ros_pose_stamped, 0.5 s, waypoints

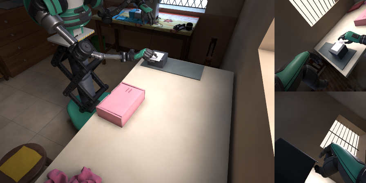R 565 117 89, 90 14 -41, 40 7 91, 15, tips 15 25 124, 15 68 126, 6 43 74, -10 40 66, -22 39 59. L 405 368 226, 20 -6 -98, -92 33 -21, 65, tips 15 -6 124, 24 -87 126, 7 -87 125, -10 -40 66, -22 -39 60. Base. Camera 891 -869 697, -32 68 -66, 91 42 0
right_pose: {position: {x: 0.5647, y: 0.1172, z: 0.0887}, orientation: {x: 0.544, y: 0.639, z: 0.413, w: 0.353}}
right_gripper: {position: 0.0154}
right_thumb: {thumb_x: 0.0154, thumb_y: 0.0253, thumb_z: 0.1242}
right_index: {index_x: 0.0153, index_y: 0.0683, index_z: 0.1255}
right_middle: {middle_x: 0.0064, middle_y: 0.0430, middle_z: 0.0744}
right_ring: {ring_x: -0.0097, ring_y: 0.0403, ring_z: 0.0661}
right_little: {little_x: -0.0216, little_y: 0.0391, little_z: 0.0592}
left_pose: {position: {x: 0.4053, y: 0.3681, z: 0.2256}, orientation: {x: -0.571, y: 0.814, z: -0.082, w: 0.064}}
left_gripper: {position: 0.0654}
left_thumb: {thumb_x: 0.0150, thumb_y: -0.0065, thumb_z: 0.1244}
left_index: {index_x: 0.0240, index_y: -0.0867, index_z: 0.1255}
left_middle: {middle_x: 0.0068, middle_y: -0.0869, middle_z: 0.1255}
left_ring: {ring_x: -0.0101, ring_y: -0.0398, ring_z: 0.0660}
left_little: {little_x: -0.0217, little_y: -0.0392, little_z: 0.0597}
base: {forward: 0.0000, left: 0.0000, turn_left: 0.000}

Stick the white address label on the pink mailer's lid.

right_pose: {position: {x: 0.5644, y: 0.1168, z: 0.0891}, orientation: {x: 0.544, y: 0.639, z: 0.413, w: 0.353}}
right_gripper: {position: 0.0065}
right_thumb: {thumb_x: 0.0145, thumb_y: 0.0310, thumb_z: 0.1242}
right_index: {index_x: 0.0153, index_y: 0.0598, index_z: 0.1256}
right_middle: {middle_x: 0.0055, middle_y: 0.0432, middle_z: 0.0742}
right_ring: {ring_x: -0.0097, ring_y: 0.0403, ring_z: 0.0665}
right_little: {little_x: -0.0217, little_y: 0.0391, little_z: 0.0596}
left_pose: {position: {x: 0.4053, y: 0.3677, z: 0.2257}, orientation: {x: -0.571, y: 0.814, z: -0.081, w: 0.064}}
left_gripper: {position: 0.0656}
left_thumb: {thumb_x: 0.0151, thumb_y: -0.0067, thumb_z: 0.1243}
left_index: {index_x: 0.0239, index_y: -0.0860, index_z: 0.1255}
left_middle: {middle_x: 0.0068, middle_y: -0.0871, middle_z: 0.1255}
left_ring: {ring_x: -0.0102, ring_y: -0.0398, ring_z: 0.0661}
left_little: {little_x: -0.0216, little_y: -0.0396, little_z: 0.0589}
base: {forward: 0.0000, left: 0.0001, turn_left: 0.000}
